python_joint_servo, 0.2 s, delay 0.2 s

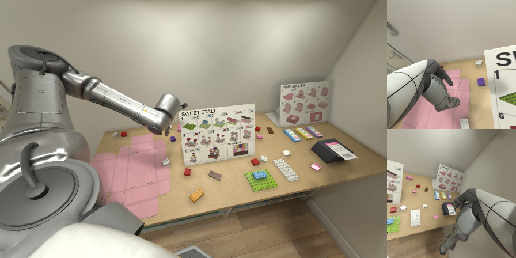R joints 66 75 -30 123 76 -96 58, 598 -312 435, 0 0 -100, 100 0 0, 104, tips 9 -10 133, 25 112 135, 7 113 135, -11 113 131. L joints 84 87 -104 141 58 -94 154, 492 418 182, 6 -1 -100, -21 -98 0, 21, tips 14 -24 134, 16 -77 136, 6 -47 81, -11 -43 71. Torso joints 712. Base. Head 29 41. Camera 128 41 639, 66 36 -66, 48 -88 0
right.servo_j([1.145, 1.309, -0.518, 2.152, 1.329, -1.682, 1.012])
right.gripper.move(0.104)
right.move_thumb(0.009, -0.010, 0.133)
right.move_index(0.025, 0.112, 0.135)
right.move_middle(0.007, 0.113, 0.135)
right.move_ring(-0.011, 0.113, 0.131)
left.servo_j([1.471, 1.521, -1.816, 2.459, 1.011, -1.645, 2.691])
left.gripper.move(0.021)
left.move_thumb(0.014, -0.024, 0.134)
left.move_index(0.016, -0.077, 0.136)
left.move_middle(0.006, -0.047, 0.081)
left.move_ring(-0.011, -0.043, 0.071)
torso.move(0.712)
base.move(0.000, 0.000, 0.000)
head.move(0.504, 0.720)

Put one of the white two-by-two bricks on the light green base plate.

right.servo_j([1.143, 1.310, -0.518, 2.153, 1.328, -1.682, 1.013])
left.servo_j([1.307, 1.439, -1.942, 2.492, 0.698, -1.576, 2.697])
left.gripper.move(0.030)
left.move_thumb(0.013, -0.018, 0.134)
left.move_index(0.016, -0.083, 0.135)
head.move(0.503, 0.720)
